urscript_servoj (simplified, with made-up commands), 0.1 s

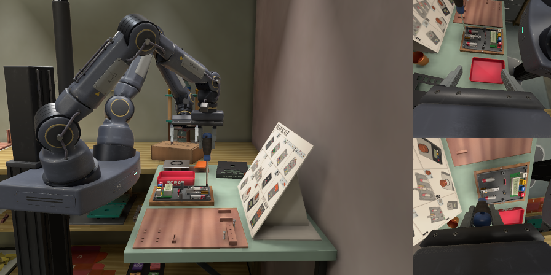R joints -36 52 11 80 -25 65 140, 428 113 189, 0 0 -100, -99 -13 0, 33. L joints 27 16 -27 118 31 67 -152, 296 317 159, 15 -69 -71, -98 -20 0, 90. Torso joints 567. Base. Camera 616 -1023 443, -16 97 -19, 99 17 1
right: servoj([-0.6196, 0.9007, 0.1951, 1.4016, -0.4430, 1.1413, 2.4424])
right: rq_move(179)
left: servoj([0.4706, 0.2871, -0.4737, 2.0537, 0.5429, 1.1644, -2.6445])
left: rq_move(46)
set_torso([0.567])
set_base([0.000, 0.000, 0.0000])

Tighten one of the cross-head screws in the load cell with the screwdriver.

right: servoj([-0.7129, 0.8930, 0.0452, 1.4109, -0.3318, 1.1004, 2.8859])
right: rq_move(255)
set_base([0.000, 0.000, -0.0001])
